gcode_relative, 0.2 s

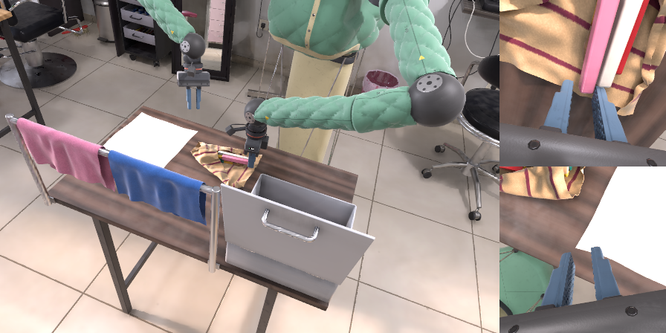R 519 -187 873, 28 26 -92, 79 -61 6, 20. L 539 106 793, 0 1 -100, -90 -43 0, 23. Camera 1330 587 1653, -62 -38 -69, -60 80 10

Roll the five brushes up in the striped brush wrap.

T2 G91 G1 X-0.7 Y1.2 Z12.6
